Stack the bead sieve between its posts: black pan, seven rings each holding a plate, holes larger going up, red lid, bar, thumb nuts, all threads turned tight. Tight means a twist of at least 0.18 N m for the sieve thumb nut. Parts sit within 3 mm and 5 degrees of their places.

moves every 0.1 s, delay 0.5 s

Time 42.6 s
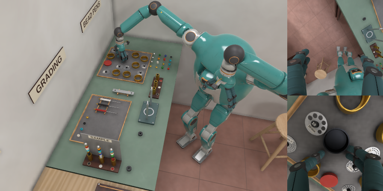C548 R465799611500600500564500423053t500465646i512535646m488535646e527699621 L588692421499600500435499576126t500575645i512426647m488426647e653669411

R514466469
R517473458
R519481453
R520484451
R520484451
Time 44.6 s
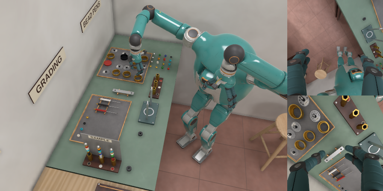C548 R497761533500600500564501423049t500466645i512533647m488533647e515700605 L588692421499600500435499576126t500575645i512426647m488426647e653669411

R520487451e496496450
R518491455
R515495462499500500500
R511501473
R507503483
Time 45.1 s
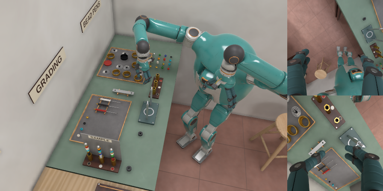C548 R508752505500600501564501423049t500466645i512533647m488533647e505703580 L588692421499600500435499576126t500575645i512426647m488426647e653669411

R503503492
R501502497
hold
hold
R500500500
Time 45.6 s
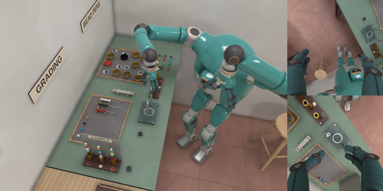C548 R517748483499600500564501423049t500466645i512533647m488533647e505702555 L588692421499600500435499576126t500575645i512426647m488426647e653669411

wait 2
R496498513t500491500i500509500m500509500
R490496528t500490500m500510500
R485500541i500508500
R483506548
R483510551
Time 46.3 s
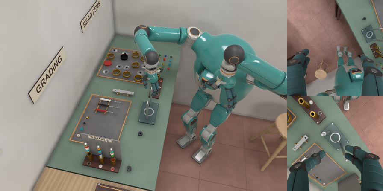C548 R517749481499600500564500423049t500466645i512533647m488533647e505703554 L588692421499600500435499576126t500575645i512426647m488426647e653669411

R483512551e509496554
R482513551
R482513551
R483514551501500500500
R483514550
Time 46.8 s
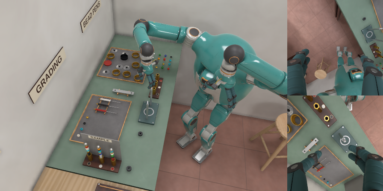C548 R511750500500600499564500423068t500457645i512542647m488542647e504703571 L588692421499600501435499576126t500575645i512426647m488426647e653669411

R482513550
R482513550
R483513551
R483513550
R482513549
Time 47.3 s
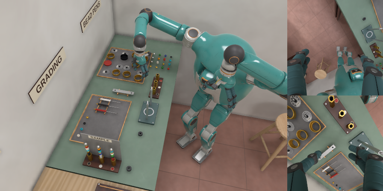C548 R501757528500600500564500423069t500456645i512542647m488542647e512701600 L588692421499600501435499576126t500575645i512426647m488426647e653669411

R482514550
R482513550
R483513550
R483513550e515496510
R482514550
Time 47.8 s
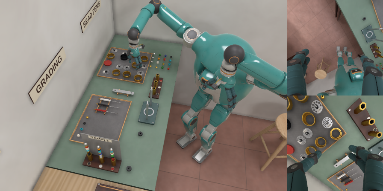C548 R491765558500600500564500423069t500456645i512542647m488542647e529693621 L588692421499600501435499576126t500575645i512426647m488426647e653669411

R482513549
R483514550
R483514550
R483515548
R486520539
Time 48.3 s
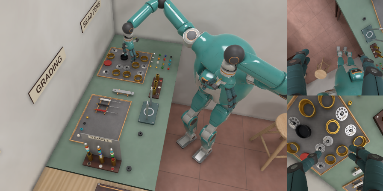C548 R482772583500600500564500423069t500456645i512542647m488542647e538689626 L588692421499600501435499576126t500575645i512426647m488426647e653669411

R490525528
R494523514
R498517505
R500510500
hold
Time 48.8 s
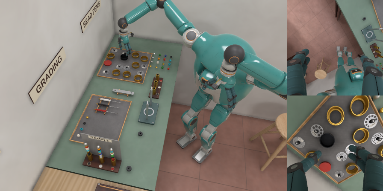C548 R473780610500600500564500423069t500456645i512542647m488542647e539689627 L588692421499600500435499576126t500575645i512426647m488426647e653669411

R500501500
hold
hold
hold
R502511500
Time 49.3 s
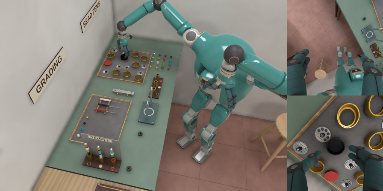C548 R471789616500600500564500423069t500456645i512542647m488542647e535693626 L588692421499600500435499576126t500575645i512426647m488426647e653669411

R503522501
R502523501
R500516501
R500508500
R500503500
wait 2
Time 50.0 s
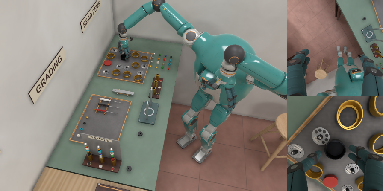C548 R472796616500600500564500423069t500456645i512542647m488542647e533694625 L588692421499600500435499576126t500575645i512426647m488426647e653669411

Rt500505500i500496500m500496500
Ri500495500m500495500
Rt500505500i500495500m500495500
Rt500505500i500495500m500495500
Rt500505500i500495500m500495500
Ri500497500m500497500
Rt500515497i500489498m500489498
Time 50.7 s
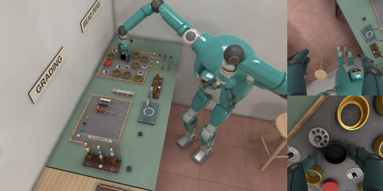C548 R471799616500600500564500423065t500458645i512541647m488541647e531696624 L588692421499600500435499576126t500575645i512426647m488426647e653669411

Rt500526493i500480496m500481496
R500498500t500528491i500477494m500478494
R501486499t500525493i500478495m500479495
R502472496t500521495i500482497m500483497
R506465484t500518496i500484497m500485497
R511466470t500516497i500486498m500487498
R514473460t500515497
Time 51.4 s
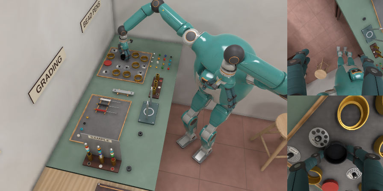C548 R471799616500600501564500423052t500466645i512535647m488534646e531696624 L588692421499600500435499576126t500575645i512426647m488426647e653669411

R515481455t500514497i500487498m500488498
R516485453i500488498m500489498e501501501
R516485452t500513497i500489498m500490498
R516485452t500513498
R517485452m500490499
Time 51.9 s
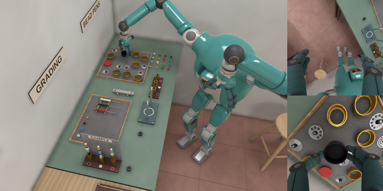C548 R475784607499600500564501423052t500465645i512535647m488534646e537690627 L588692421499600500435499576126t500575645i512426647m488426647e653669411

R517485451
R516486452
R516486452
R516485452t500512497i500490498m500491498
R516485452t500512498
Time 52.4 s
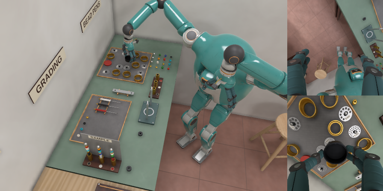C548 R485774578500600500564500423052t500465645i512535647m488534646e537690626 L588692421499600500435499576126t500575645i512426647m488426647e653669411

R516485452
R516485452
R517486452e474510468
R517486452e475508464
R516485452e477506460
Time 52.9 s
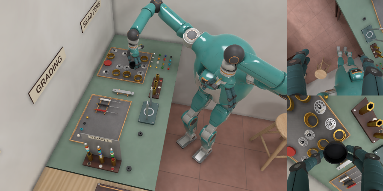C548 R493766552500600500564500423052t500465645i512535647m488534647e526695618 L588692421499600500435499576126t500575645i512426647m488426647e653669411

R516485452
R516485452
R516486452
R516486452
R517487451
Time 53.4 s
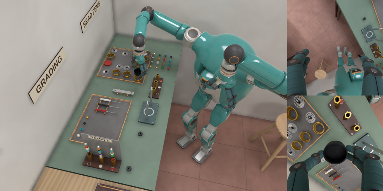C548 R502758525500600500564500423052t500465645i512534647m488534646e512701600 L588692421499600500435499576126t500575645i512426647m488426647e653669411

R516488453
R514492458499500499500e500497457
R512497464e502497464
R509501475
R506503484
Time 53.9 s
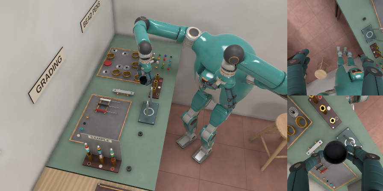C548 R510751502500600501564501423052t500465645i512534647m488534646e505703578 L588692421499600500435499576126t500575645i512426647m488426647e653669411

R503502492
hold
hold
R500501500
hold
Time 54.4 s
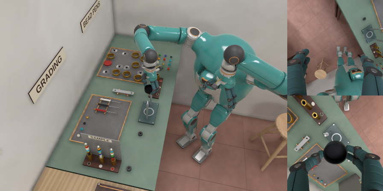C548 R517748483500600500564500423052t500465645i512534647m488534646e505702556 L588692421499600500435499576126t500575645i512426647m488426647e653669411

R500500500
hold
hold
R499514500
R498530499
R498544499
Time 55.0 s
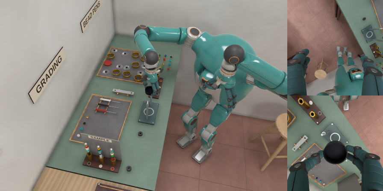C548 R517749481500600500564500423052t500465645i512534647m488534646e505703554 L588692421499600500435499576126t500575645i512426647m488426647e653669411

R498548499
R499546500
R500538500e499515500
R500528500
R500518500500500501500
R501510500
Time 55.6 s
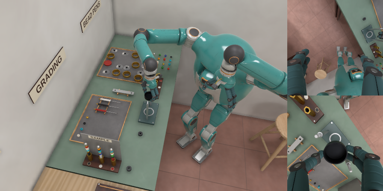C548 R517766481500600500564500423052t500465645i512534647m488534646e504711555 L588692421499600500435499576126t500575645i512426647m488426647e653669411

R500504500
hold
R500500500
hold
hold
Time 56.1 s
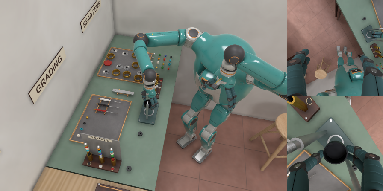C548 R517780481500600500564500423052t500465645i512534647m488534646e503717555 L588692421499600500435499576126t500575645i512426647m488426647e653669411

hold
R500509500
R501518500
R501522501
R501520501
R501518500
R501516499
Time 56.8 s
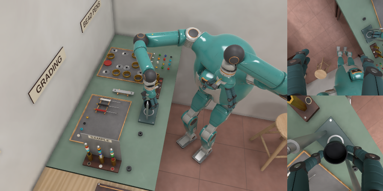C548 R517780481499600500564500423052t500465645i512534647m488534646e503717555 L588692421499600500435499576126t500575645i512426647m488426647e653669411

R501513500
R500511500
R500509500
R500506500
R500503500
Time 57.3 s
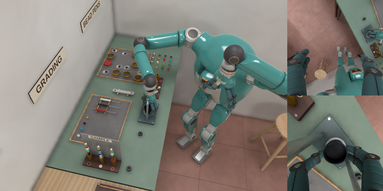C548 R517791481500600500564500423052t500465645i512534647m488534646e503723554 L588692421499600500435499576126t500575645i512426647m488426647e653669411

hold
hold
Rt500507499i500495500m500496500
Rt500499500i500499500m500499500
Rt500498500i500501500m500501500
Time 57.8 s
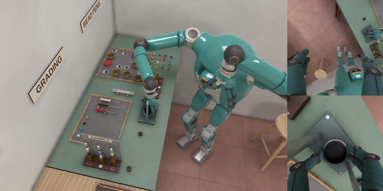C548 R517796481500600500564500423052t500465645i512534646m488534646e504726554 L588692421499600500435499576126t500575645i512426647m488426647e653669411

Rt500497500i500503500m500503500
Rt500497500i500504500m500504500
Rt500497500i500504500m500504500
Rm500503500
hold
R500496500
R500489500m500501500
R500485500
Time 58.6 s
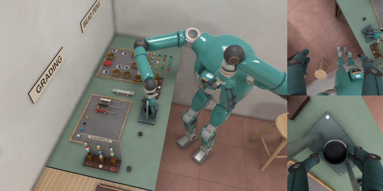C548 R518796481500600500564500424062t500460646i512539647m488538647e504726554 L588692421499600500435499576126t500575645i512426647m488426647e653669411

R500485500
R500488500
R500491500
R500494500
hold
hold
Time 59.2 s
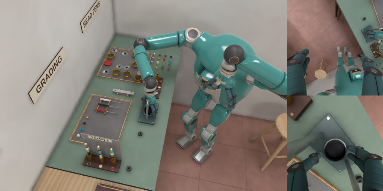C548 R518792481500600500564500424063t500459645i512540647m488540647e503724554 L588692421499600500435499576126t500575645i512426647m488426647e653669411

hold
R500486500t500497500i500503500m500503500e500489500
R500469500
R500455500m500502500
R500450501
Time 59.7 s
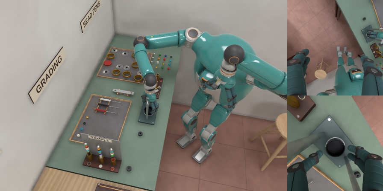C548 R517788481500600500564500423063t500459645i512540647m488540647e503722555 L588692421499600500435499576126t500575645i512426647m488426647e653669411

R500446502
R499448506
R496456520e501476518
R492468534
R489483545
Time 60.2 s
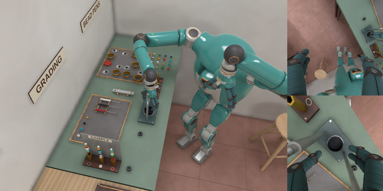C548 R517774481499600500564500423068t500457645i512542647m488542647e503713555 L588692421499600500435499576126t500575645i512426647m488426647e653669411

R487496551
R487506552
R488512551
R488517550
R488522548
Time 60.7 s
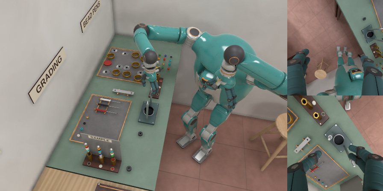C548 R516752489499600500564500423068t500457645i512542647m488542647e504703563 L588692421499600501435499576126t500575645i512426647m488426647e653669411

R488526546
R489528545
R489529544
R490530543
R489531543
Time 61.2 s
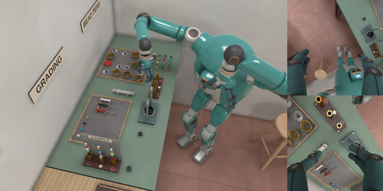C548 R509755517500600500564500423068t500457645i512542647m488542647e508702592 L588692421499600501435499576126t500575645i512426647m488426647e653669411

R490531540501500501500
R492532531
R494532522
R496526511
R499518503
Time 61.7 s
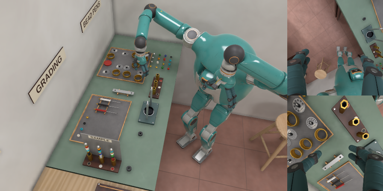C548 R503770542500600499564499423068t500457645i512542647m488542647e521699614 L588692421499600501435499576126t500575645i512426647m488426647e653669411

R500510500
R500503500
hold
R500500500
hold
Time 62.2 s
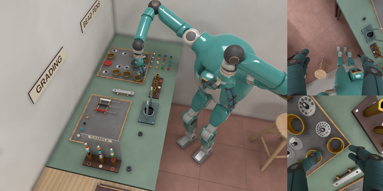C548 R499788557500600500564500423068t500457645i512542647m488542647e526697619 L588692421499600500435499576126t500575645i512426647m488426647e653669411

hold
R501510500
R502520501
R502520501
R501515500
R500508500
hold
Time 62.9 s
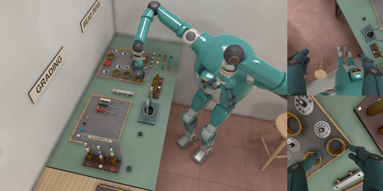C548 R499791557499600500564500423068t500457645i512542647m488542647e525698618 L588692421499600500435499576126t500575645i512426647m488426647e653669411

R500501500
hold
Rt500504500i500496500m500496500
Rt500505500i500495500m500495500
Rt500505500
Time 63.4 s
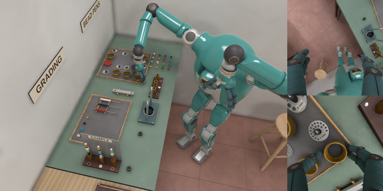C548 R500798557500600500564500423068t500457645i512542646m488542646e523701617 L588692421499600500435499576126t500575645i512426647m488426647e653669411

Rt500505500i500495500m500495500
Rt500505500i500495500m500495500
Ri500495500m500495500
Rt500499500i500495500
Rt500512498i500492499m500491499
Rt500524493i500484497m500482496
Rt500532489i500479495m500477494
R500498500t500526492i500481496m500480496
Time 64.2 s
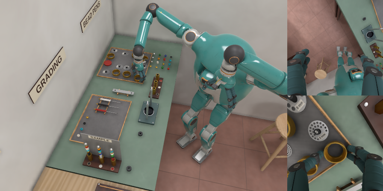C548 R500798557500600500564500423056t500464646i512537646m488537646e523701617 L588692421499600500435499576126t500575645i512426647m488426647e653669411

R500485499t500522494m500481497
R500470495t500519495i500485497m500484497
R502461483t500517497i500486498m500485498
R505459470t500515497i500487498m500486498
R505464460t500515497i500488498m500487498
R505470454t500514497i500489498m500488498e477509473
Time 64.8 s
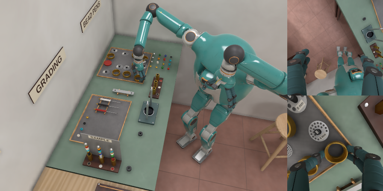C548 R500797557500600500564500423051t500467645i512535646m488535646e523701617 L588692421499600500435499576126t500575645i512426647m488426647e653669411

R506473452i500490498m500489498
R506472452t500513497
R506474452499500499500i500491499
R506473452
R506473451
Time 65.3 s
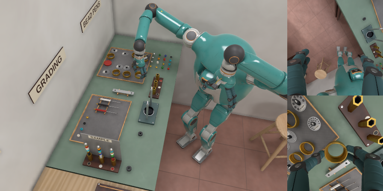C548 R502776540500600500564500423052t500466645i512535646m488535647e518701611 L588692421499600500435499576126t500575645i512426647m488426647e653669411

R506473451
R508474451
R511476451e494494449
R517481453e498493450
R522489456500500500500e501497453
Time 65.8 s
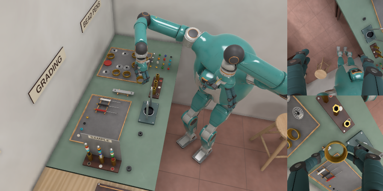C548 R505761514500600500564500423052t500466645i512535647m488535647e507705589 L588692421499600500435499576126t500575645i512426647m488426647e653669411

R522511465e501506464
R518535477e500515477
R510550489
R503552496
R500550500
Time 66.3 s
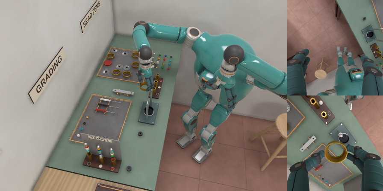C548 R511750490500600500564500423052t500466645i512535647m488535647e504703566 L588692421499600500435499576126t500575645i512426647m488426647e653669411

R500542501
R500530500
R500519500
R500510500
hold
